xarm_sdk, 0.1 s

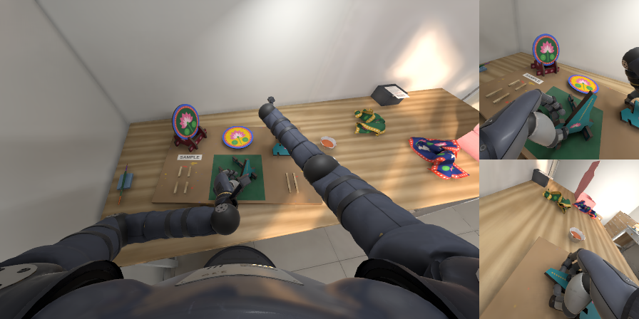R 670 -229 19, 14 -5 -99, -8 -100 4, 11, tips 17 28 107, 18 64 108, 6 44 68, -10 40 60, -21 40 55. L 410 6 84, 51 -49 -70, -69 -72 0, 22, tips 15 -28 125, 24 -65 126, 6 -66 125, -10 -41 66, -22 -40 59. Camera 123 -1 616, 58 0 -82, 0 -100 0
right.set_servo_cartesian([669.7, -229.1, 19.1, 177.6, -8.2, -4.1])
right.set_gripper_position(95)
right.move_thumb(17.4, 27.9, 106.7)
right.move_index(17.6, 63.7, 108.1)
right.move_middle(6.4, 43.7, 68.2)
right.move_ring(-9.7, 40.3, 60.4)
right.move_little(-21.0, 39.9, 54.6)
left.set_servo_cartesian([410.3, 6.1, 84.3, 179.9, -45.4, -43.5])
left.set_gripper_position(194)
left.move_thumb(15.1, -28.3, 124.6)
left.move_index(23.7, -64.9, 125.6)
left.move_middle(5.9, -65.6, 125.1)
left.move_ring(-9.9, -40.7, 65.7)
left.move_little(-21.8, -39.7, 58.9)

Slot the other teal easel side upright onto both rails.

right.set_servo_cartesian([669.9, -229.1, 21.9, 177.6, -8.2, -4.1])
right.set_gripper_position(0)
right.move_thumb(17.4, 32.1, 105.0)
right.move_index(18.7, 56.5, 105.3)
right.move_middle(6.4, 43.7, 66.0)
right.move_ring(-9.8, 40.4, 58.2)
right.move_little(-20.9, 39.9, 53.1)
left.set_servo_cartesian([414.6, 30.4, 124.9, 176.4, -44.3, -44.6])
left.set_gripper_position(190)
left.move_thumb(15.2, -27.6, 124.5)
left.move_middle(5.6, -65.6, 125.0)
left.move_ring(-9.9, -39.9, 65.8)
left.move_little(-20.7, -38.6, 59.7)
